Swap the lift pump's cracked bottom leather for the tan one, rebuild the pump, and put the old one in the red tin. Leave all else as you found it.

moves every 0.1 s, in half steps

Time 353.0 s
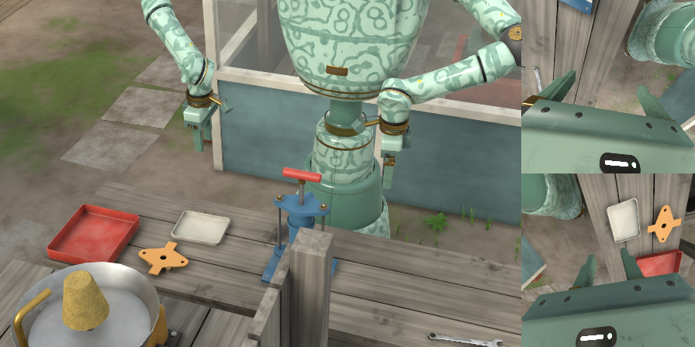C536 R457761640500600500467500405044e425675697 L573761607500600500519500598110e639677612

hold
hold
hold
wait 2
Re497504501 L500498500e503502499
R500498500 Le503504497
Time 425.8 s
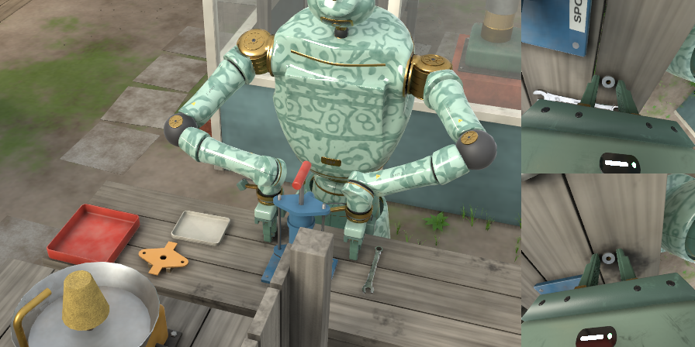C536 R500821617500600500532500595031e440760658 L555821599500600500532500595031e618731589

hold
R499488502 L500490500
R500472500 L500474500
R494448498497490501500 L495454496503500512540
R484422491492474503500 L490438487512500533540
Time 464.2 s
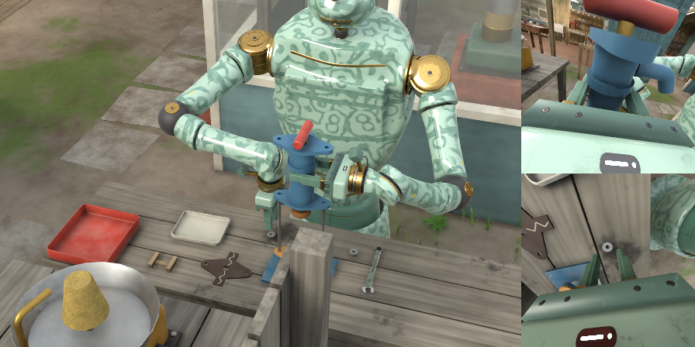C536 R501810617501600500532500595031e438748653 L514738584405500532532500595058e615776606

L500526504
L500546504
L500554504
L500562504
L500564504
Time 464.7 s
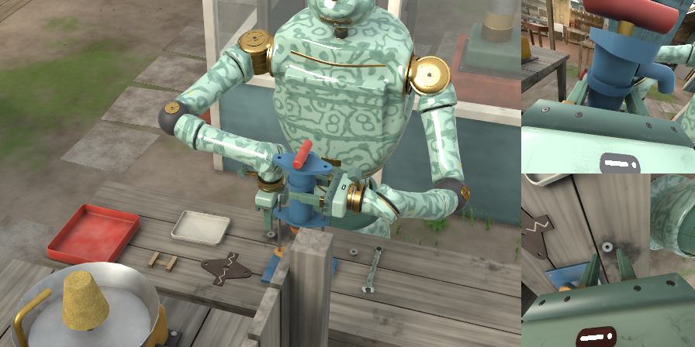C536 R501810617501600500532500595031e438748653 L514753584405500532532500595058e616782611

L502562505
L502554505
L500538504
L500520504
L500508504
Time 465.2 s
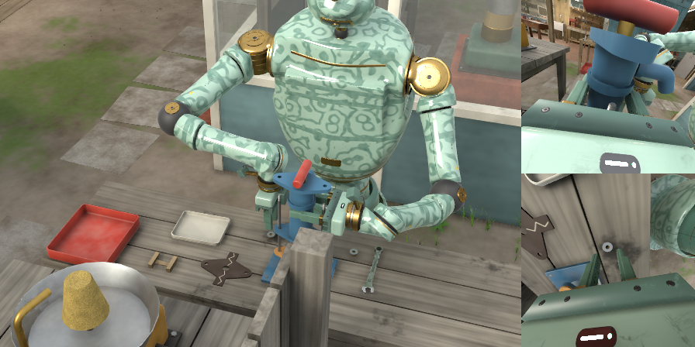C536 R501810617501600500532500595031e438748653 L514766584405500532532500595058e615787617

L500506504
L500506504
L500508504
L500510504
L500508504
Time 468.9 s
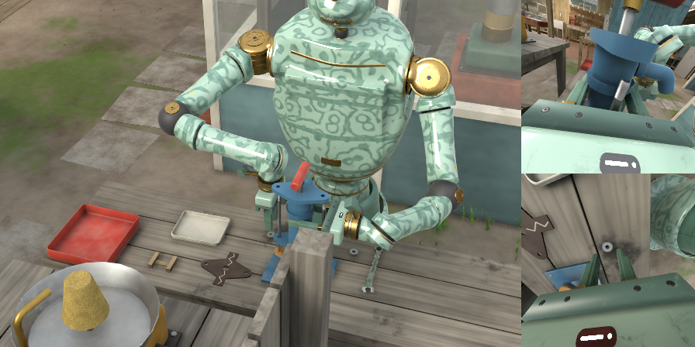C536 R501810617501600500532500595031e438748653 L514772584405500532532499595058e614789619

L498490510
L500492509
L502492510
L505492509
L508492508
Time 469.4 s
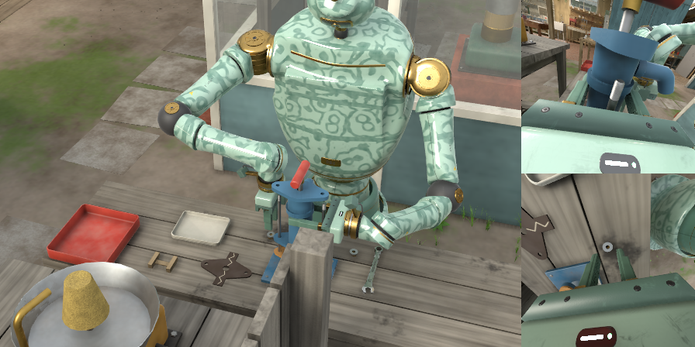C536 R501810617501600500532500595031e438748653 L514772585405500531531501595058e614790619

L509492504
L508494501
L506496502
L501498503
L499498502
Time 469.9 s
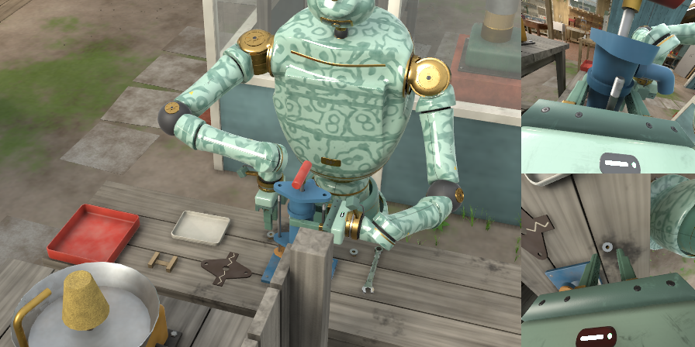C536 R501810617501600500532500595031e438748653 L515773584405500532532501595058e615789619

L499498502
L499496502
hold
hold
L499498502
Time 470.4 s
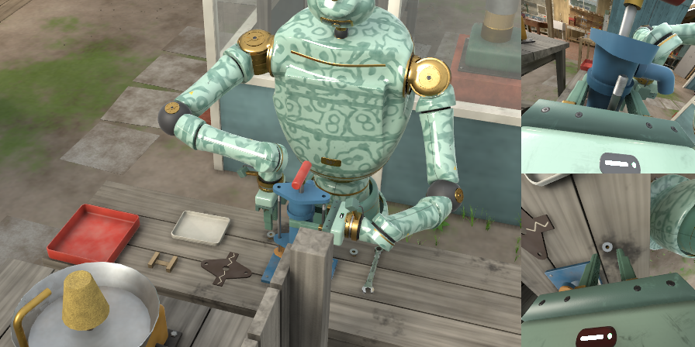C536 R501810617501600500532500595031e438748653 L514773584405500532532500595058e614789619

L499506502
L499512502
L499512502
L501514503
L501516503
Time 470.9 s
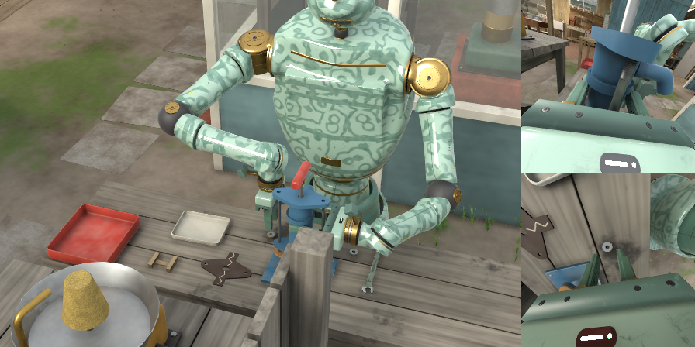C536 R501810617501600500532500595031e438748653 L514777584405500532532500595058e614790620

L501518503
L501514503
L500512504
L500516504500500500534
hold
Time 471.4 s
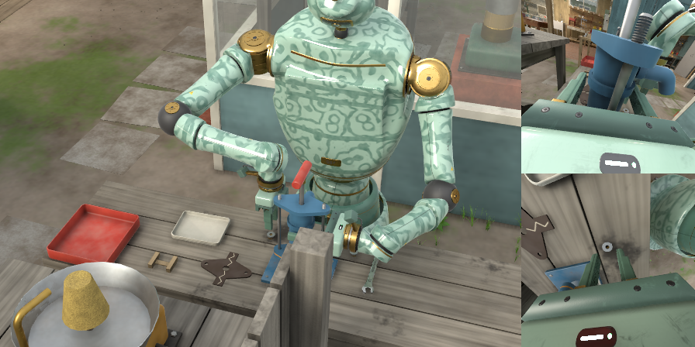C536 R501810617501600500532500595031e438748653 L514782584405499532532501595090e613792622

L501506503501500498500
hold
L503502499
L516500498
L534500491
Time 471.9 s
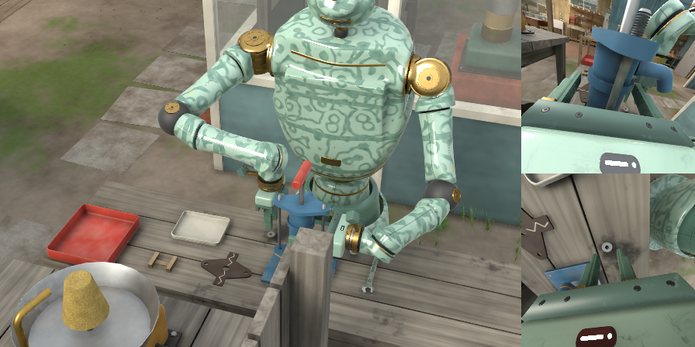C536 R501810617501600500532500595031e438748653 L516783584405500532532500595092e614792622

L561500481
L584498471
L599498469
L600502471498500495460
L587512486494500480460
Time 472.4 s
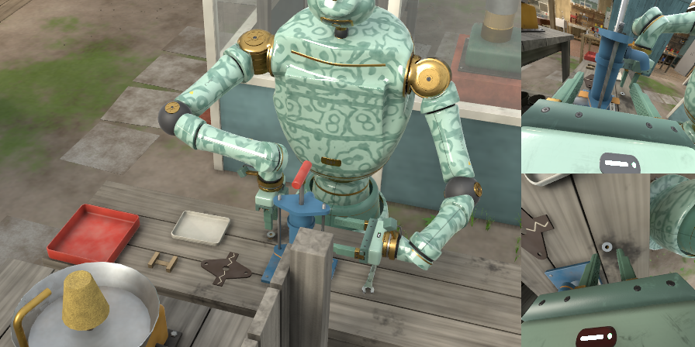C536 R501810617501600500532500595031e438748653 L539784577405503531531500595068e627788622

L573524503487502459460
L548536530479502434478
L529548550471502416500
L517552560467502405500
L520550559468504403500
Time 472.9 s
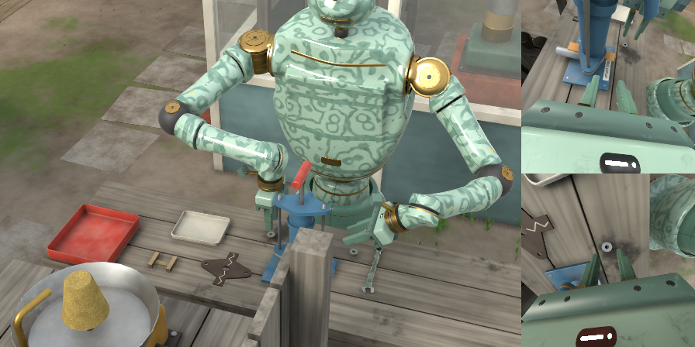C536 R501810617501600500532500595031e438748653 L548795587430567524532500595031e644775617

L524546556468502403500
L527544553467502405500e442450429
L525540548470500413500e418460432
L520538539475500428500
L514536523483500453500
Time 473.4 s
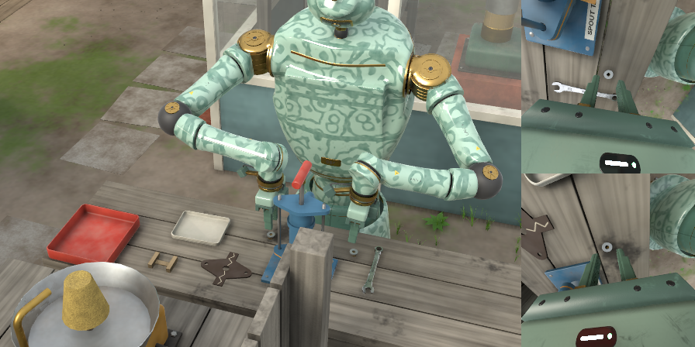C536 R501810617501600500532500595031e438748653 L554806599494600501532501595031e630763600

L506534511493502477500
L502522505
hold
hold
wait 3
L501500498
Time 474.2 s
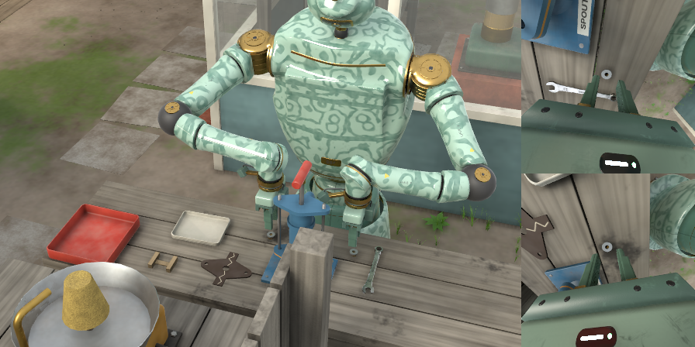C536 R501810617501600500532500595031e438748653 L554810599500600500532500595031e626763599

hold
hold
hold
R497514501 L500514500
R496530500 L503528499
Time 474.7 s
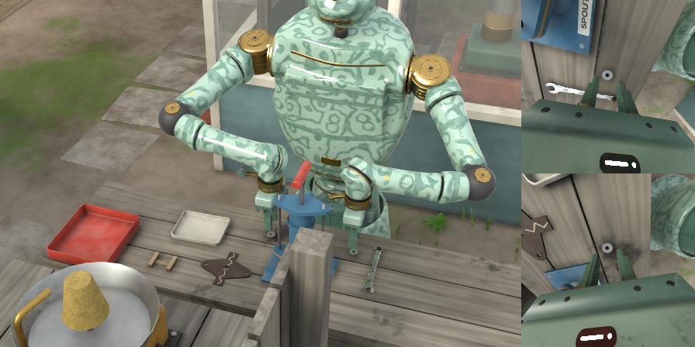C536 R500812617501600500532500595031e438749654 L554812599500600500532500595031e626764600

R496540500 L505540498
R497540501 L505540498
R497534501 L503534499
R498524499 L500524500
R500512500 L500512500
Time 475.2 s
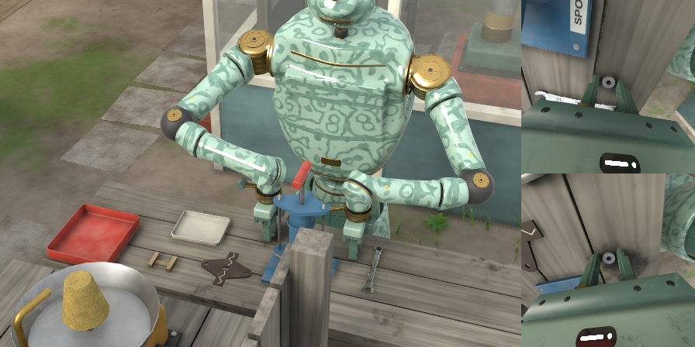C536 R500821617501600500532500595031e439754655 L555821598500600500532500595031e627769603

hold
hold
R500498500500500500469 L499498502500500500469
hold
hold
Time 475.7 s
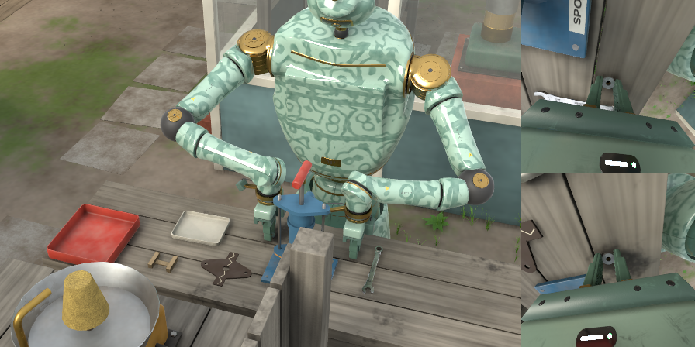C536 R500821617501600500532500595021e439754655 L555821598500600500532500595020e627769603

hold
R501500503
hold
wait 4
R501500498
hold
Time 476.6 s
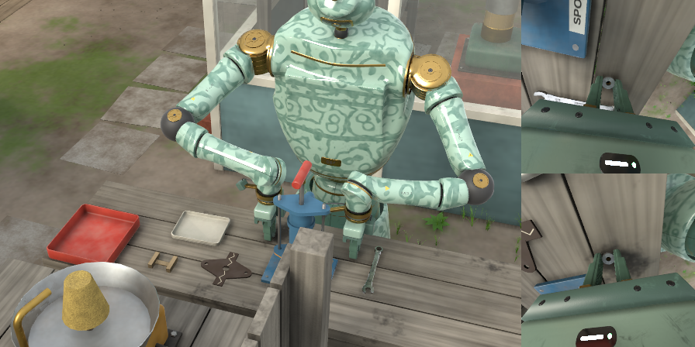C536 R500821617501600500532500595021e439754655 L555821598500600500532500595020e627769603

hold
hold
R500484500 L500482500
R500464500 L500462500
R500432500 L500432500e499464478
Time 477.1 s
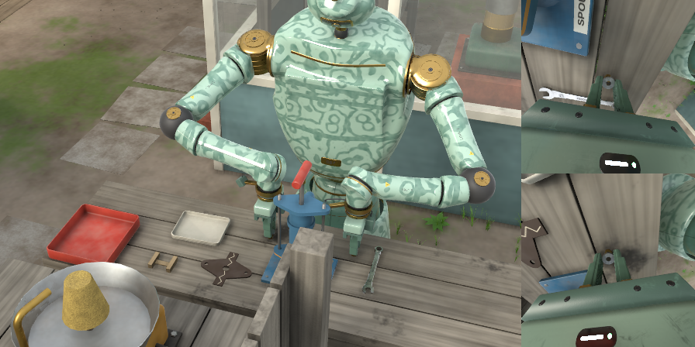C536 R500816617501600500532500595021e438752655 L555816598500600500532500595020e627767602

R499410502 L502410501e498446471
R500394500 L501394498e495430465
R499392502 L500390500e494420465
R500392500 L500390500e493416466
R500392500 L500390500e492414473
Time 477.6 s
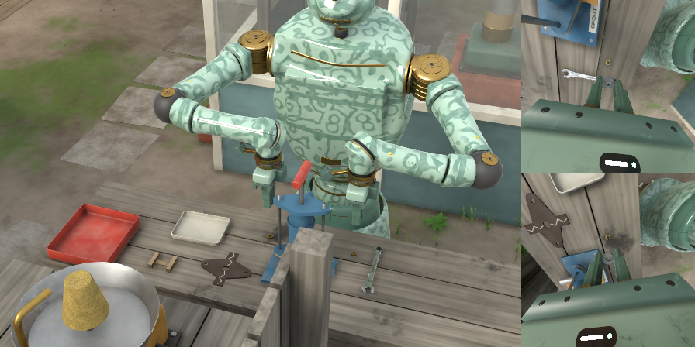C536 R499789617501600500532500595021e436738652 L555789598500600500532500595020e626750594

R500392500 L500390500e494412478
R500390500 L500388500e492410483
R500392500 L498392499
R502392494 L493392495
R507402475 L479402482
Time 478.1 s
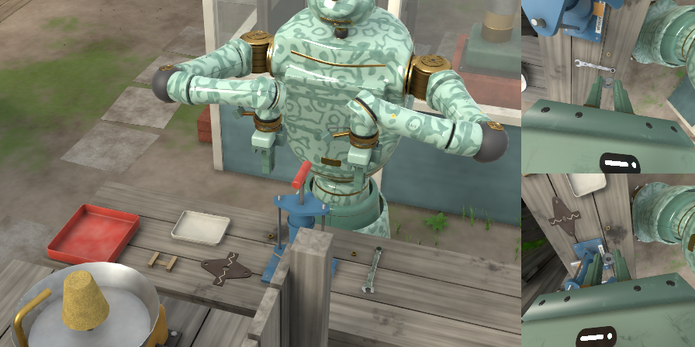C536 R500761616501600500532500595021e437721651 L554761597500600500532500595020e624726590

R510416452 L461416465
R514444423 L440446448
R517472405 L425474437e421492492
R519494401 L422494433e418512493
R518502408 L429504438
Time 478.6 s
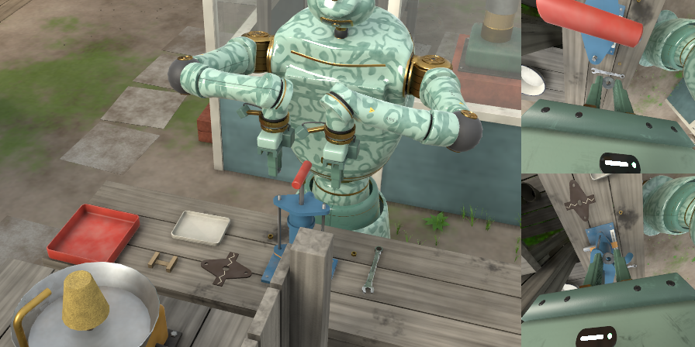C536 R504751595500600501532499595021e449710643 L538751583501600501533499595020e608718588

R513510436 L450510459
R507514464 L473514477
R502512486 L489512491
hold
hold
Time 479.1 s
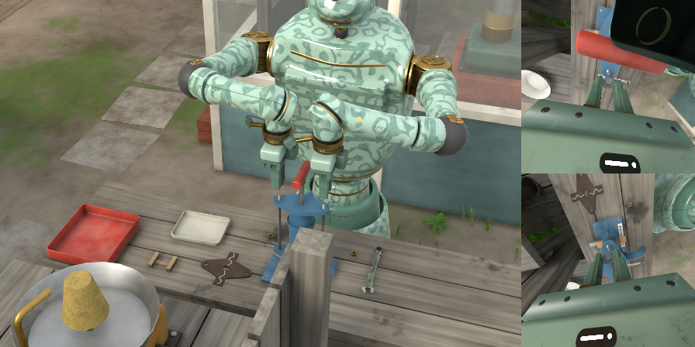C536 R505753587500600500532500595021e455711639 L532753578500600500532500595020e600720588

hold
R501514503 L501512503
R501528503 L501526503
R499534502 L502536501
R499532502 L502532501
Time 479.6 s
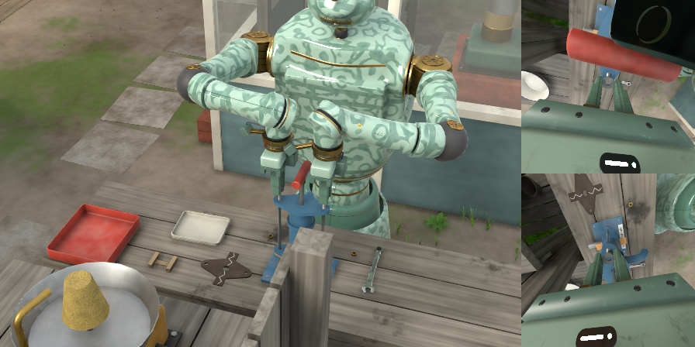C536 R505759587500600500532500595021e455714639 L532758578500600500532500595020e601724588

R499522502 L501522503
R499510502 L501510503
R501506503 L501506503
R501508503 L499508502
R500510500 L500510500
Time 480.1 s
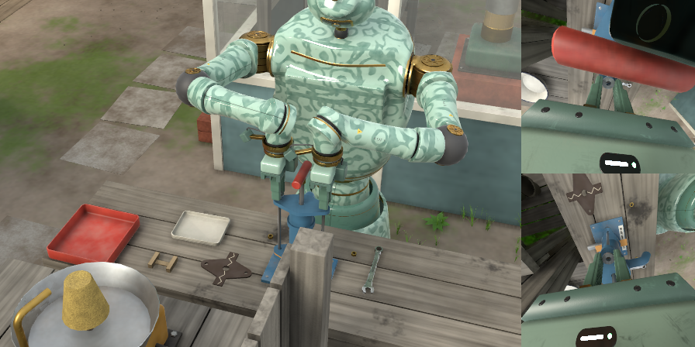C536 R505762588500600500532500595021e454716638 L532762579500600500532500595020e601727588

R500512500 L500512500
R502512501 L502512501
R501512503 L501512503
R501508503 L501508503
hold
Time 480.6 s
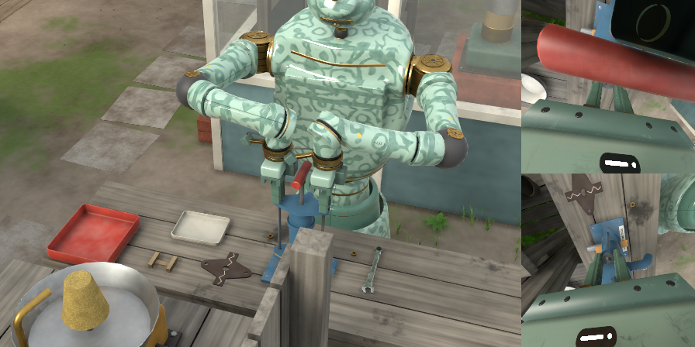C536 R505765588500600500532500595021e454718638 L532764579500600500532500595020e601729588

hold
R500502500500500500510 L499502502500500500510
R500502500500500500508 L499502502500500500509
hold
hold
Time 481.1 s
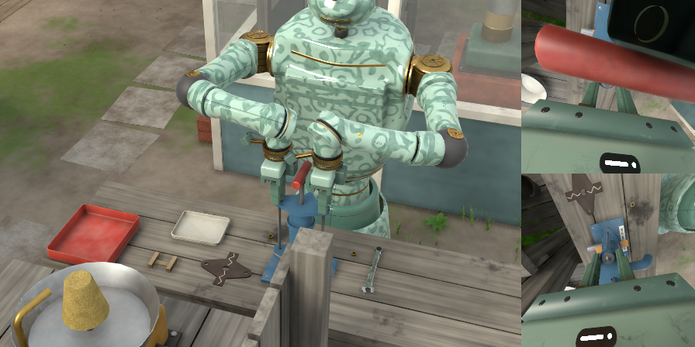C536 R505765588500600500532500595029e454718638 L532764579499600500532500595029e601729588

R500492500 L502494501e496500500
R500476500 L500478500e496488500
R500466511 L507466505e504476500
R496468529 L520468520e518474499
R493482551500494500500 L537484536500498500500e539484500
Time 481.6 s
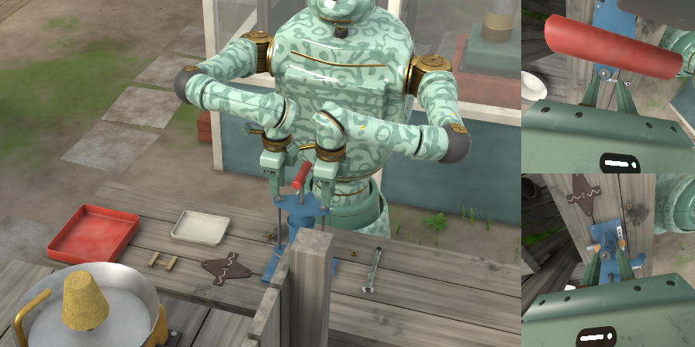C536 R504759591500600500532500595029e452715640 L535759581500600500532501595029e603726588

R488496573501484498500 L555502550500494500500e561498500
R489514571501462498497 L559530554501488503497
R491530551500432496500 L548564545501480507500
R496542529501410494500 L536590533500474511500
R498546519499400493500 L528600525502470512500
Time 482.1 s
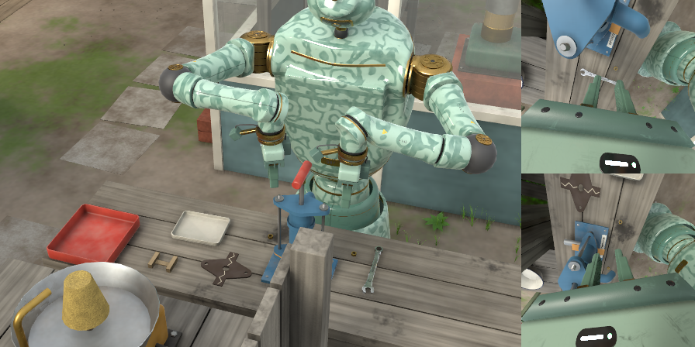C536 R502766604504600500479500598026e442718646 L547773592493600498517503599026e619734589

R499546517496396494500 L524600526502468512500e552590525
R497546516496396494500 L524600526501468513500
R497546516494398493500 L525600524501468513500
R498546514492396492500 L525602522503468512500
R498546514492396492500 L522594520502472512500
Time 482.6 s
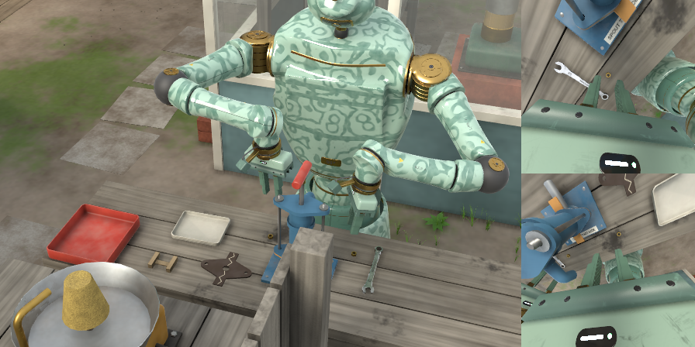C536 R502778608508600501409507541026e438722649 L553800597483598497487501599026e632756598

R497544516492396492500 L515582515500480509500
R497544516491396492500 L509568510500490504500
R498546514489396491500 L504552506501496503500e509536526
R498546514487398490500 L501532503
R498546514487398490500 L502514501
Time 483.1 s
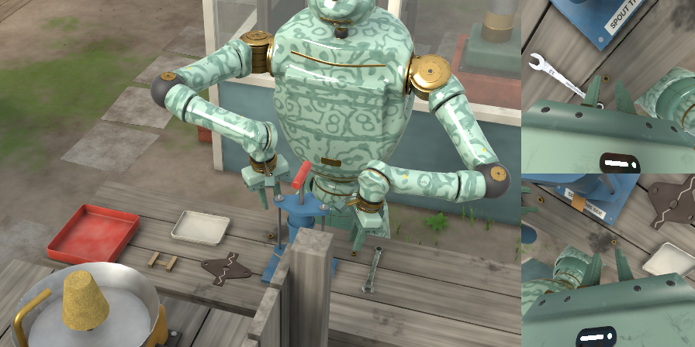C536 R501790612514599503413513452026e435726652 L554814599479598496480500598026e637767606

R497546516485398489500 L500502500
R497546516484396491500
R498546514482398490500
R498544514482398490500
R498548514484406491500
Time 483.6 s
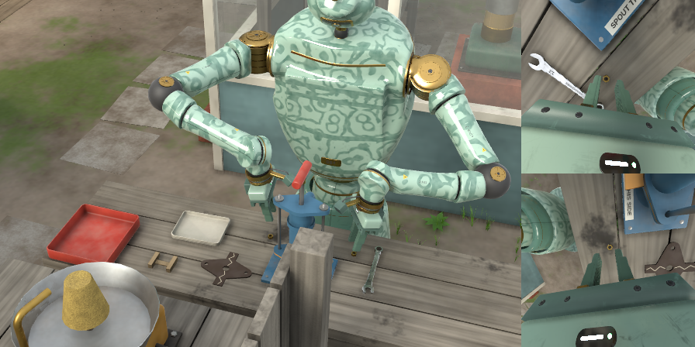C536 R500802615519598504488506401026e433730654 L554814599479598496481500598026e638767606

R499554513486422492500
R499554508489448495500
R500546504494474498500
R501532503
hold
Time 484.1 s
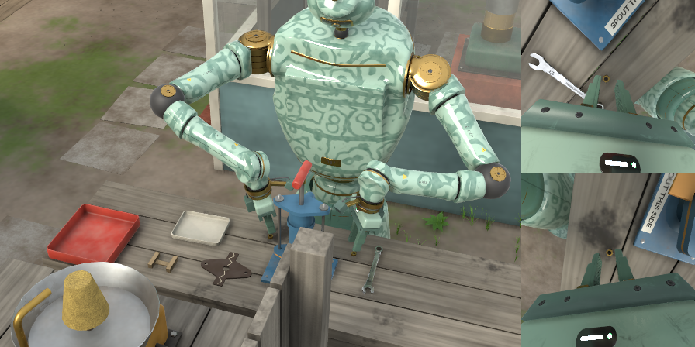C536 R500814617521598505520501402026e434736654 L554814599479598496481500598026e638767606

R500502500
hold
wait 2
R500510500498500499496 L500510500500500500496
R500520500 L501520498
R497528501500500500500 L501528498
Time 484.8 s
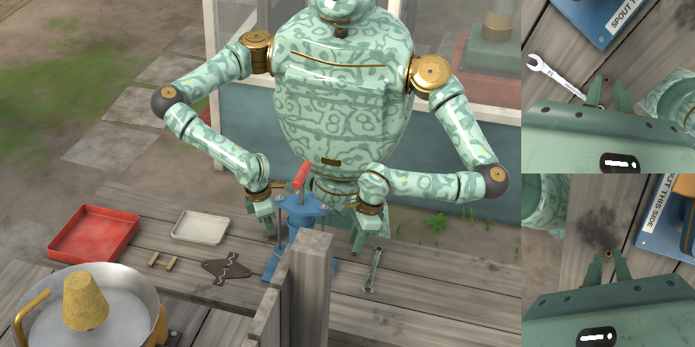C536 R500816617521598504520500402022e434737654 L554816598479598496480500598022e638768607

R500528500 L503528499
R500524500 L502524501
R499518502 L502518501
L499510502
R500502500
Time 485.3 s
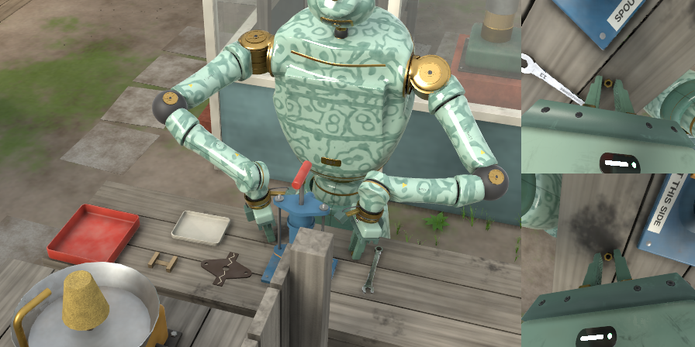C536 R500821617521598504520500402022e435740654 L555821598480598496481500598022e638770609

hold
hold
R500500500500500500478 L499502502500500500478
hold
hold
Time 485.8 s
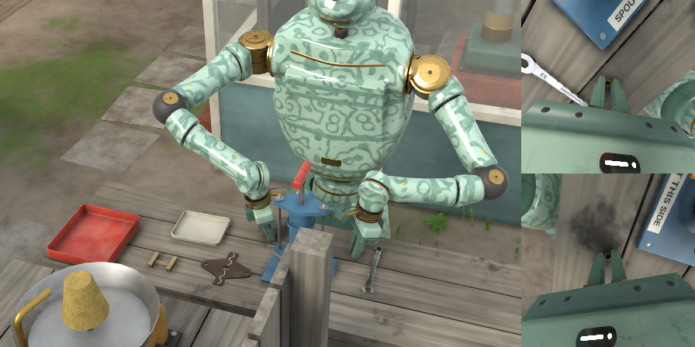C536 R500821616521598504520500402012e435740654 L555821598480598496480500598012e638770609

hold
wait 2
R500484500 L499486502
R500464500 L499466502
R500432500 L500432500
R499410502 L500410500
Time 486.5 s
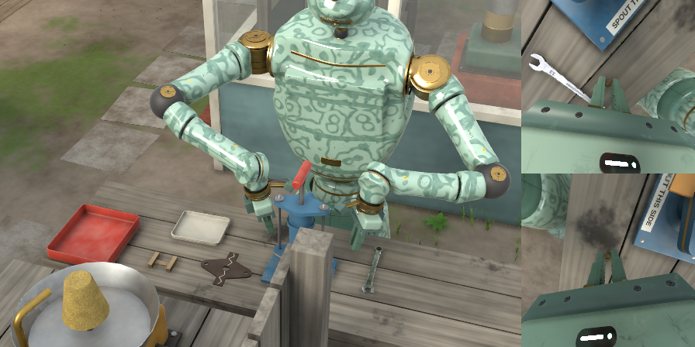C536 R500812616521598504520500402012e434736655 L555812598479598496480500598012e638767606

R501396503 L500396500
R500394500 L500392500
R500394500 L500390500
R500392500 L501390498
R502392501 L501390498e488428473
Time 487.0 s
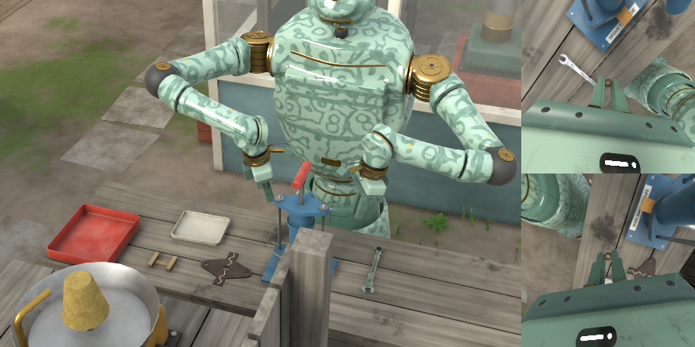C536 R500784616521598504520500402012e431721657 L555784598479598496481500598012e636750597

R502392501 L498392499
R500394500e503438512 L498392499
R501396494 L493392495
R503404473 L480402480
R507420449 L463420464
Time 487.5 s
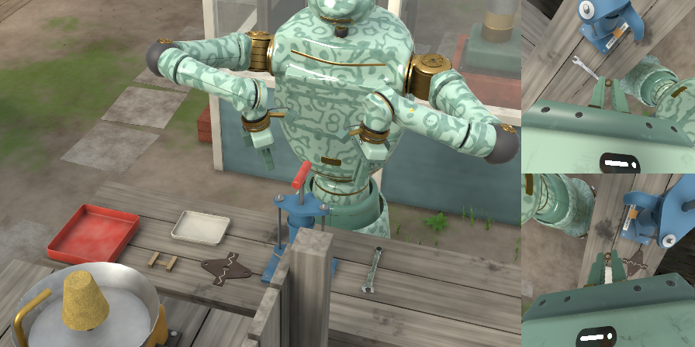C536 R500758613520598504520500402012e433706659 L552757595480598496481500598012e632730592

R510448422 L444448443e436472481
R513476405 L432476431
R512494403 L430494430
R511504411498500499500 L435502439
R511512439 L451510461
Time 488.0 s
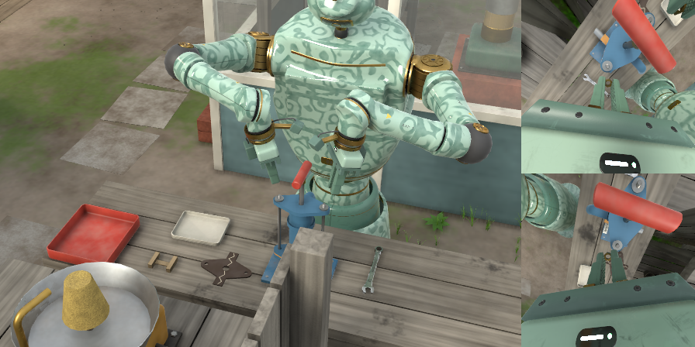C536 R503753590521598505520501402012e447703647 L535753579480598497481499598012e614726588

R514518469 L469518482
R509514489 L486514496
hold
hold
hold
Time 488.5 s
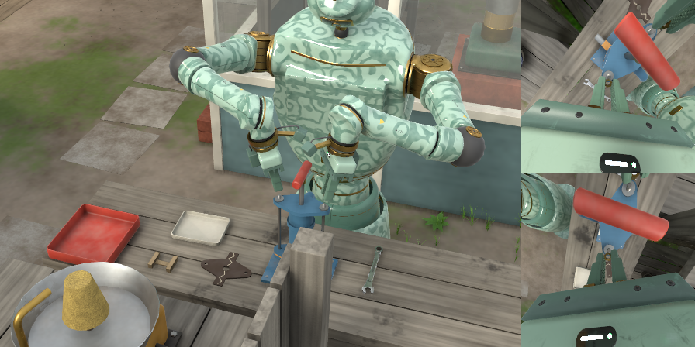C536 R505755588521598504520500402012e451704644 L533755578479598496481500598012e611728588

R502508501 L497508503
R504518502 L495516502
R504522502 L494520504
R504520502 L496518505
R504516502 L498516504
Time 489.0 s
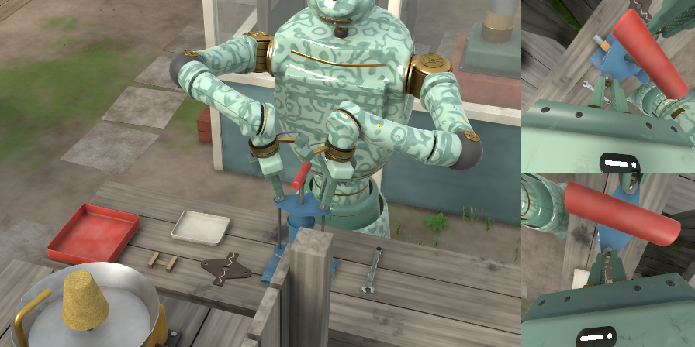C536 R505760588521598504520500402012e450707643 L532759579480598496481500598012e610731588

R502512501 L499512502
R500510500 L500512500
R500510500 L499510502e497516501
R501508503 L501506503
R499502502500502500500 L499502502500502500500
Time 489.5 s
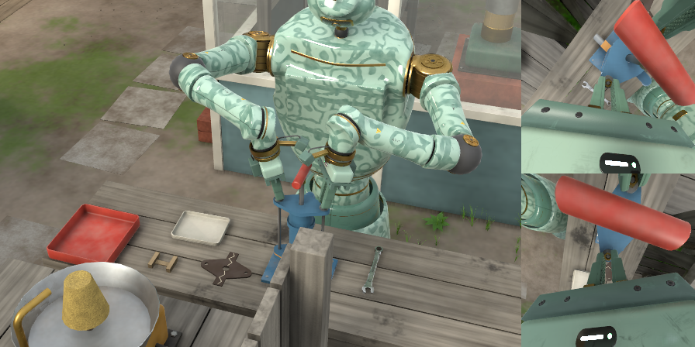C536 R506762587521598504520500402012e450708643 L532761579479598496481500598012e610734588

R499502502502516501500 L499502502498518499500
R499502502506536502500 L499500502496538498500
R499502502510564502500 L499500502492568499500
R499502502514588504500 L499500502489594500500
R499502502516600503500 L499500502487608501500e481538505
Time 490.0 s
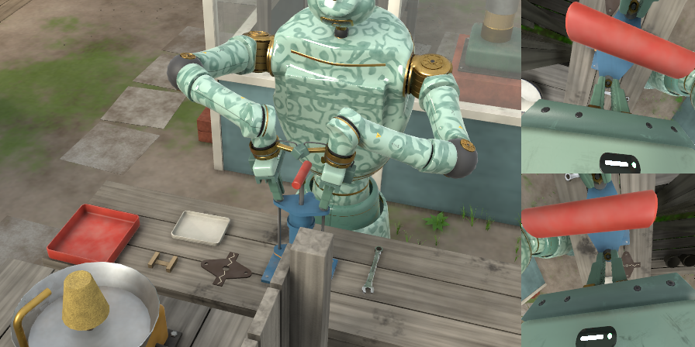C536 R506762587521598500470506405012e449708644 L532762578480598501534505594012e608737589

R499502502517602501500 L499500502486610503500
R499502502516604498500 L499500502484610506500
R499502502516604498500 L499500502485610509500e493514501
R499502502517604496500 L499500502483610508500e500500500
R499502502518604495500 L499500502479610508500e502500501
